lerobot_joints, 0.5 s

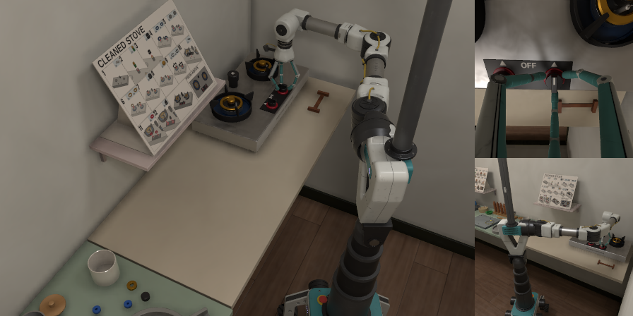R joints 83 107 -83 76 -88 90 -66, 267 -739 100, -1 0 -100, -81 -58 1, 39, tips 0 -24 197, 22 13 199, -23 16 199. Torso joints 372. Base. Camera 409 1045 1434, 2 -71 -70, -100 -3 0
{"j1.pos": 82.7, "j2.pos": 107.0, "j3.pos": -82.9, "j4.pos": 76.0, "j5.pos": -87.7, "j6.pos": 89.8, "j7.pos": -66.3, "grip.pos": 22, "thumb_x.pos": 0.0, "thumb_y.pos": -24.2, "thumb_z.pos": 197.1, "index_x.pos": 22.3, "index_y.pos": 12.5, "index_z.pos": 198.8, "middle_x.pos": -22.9, "middle_y.pos": 15.8, "middle_z.pos": 198.7, "t1.pos": 372.4, "forward.pos": 0.0, "left.pos": 0.0, "turn_left.pos": 0.0}

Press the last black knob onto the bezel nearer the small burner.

{"j1.pos": 82.4, "j2.pos": 107.0, "j3.pos": -78.8, "j4.pos": 75.7, "j5.pos": -88.6, "j6.pos": 93.6, "j7.pos": -66.4, "grip.pos": 25, "thumb_x.pos": 0.0, "thumb_y.pos": -28.4, "thumb_z.pos": 199.0, "index_x.pos": 24.3, "index_y.pos": 14.5, "index_z.pos": 199.8, "middle_x.pos": -24.9, "middle_y.pos": 14.8, "middle_z.pos": 199.7, "t1.pos": 372.4, "forward.pos": 0.0, "left.pos": 0.0, "turn_left.pos": 0.0}
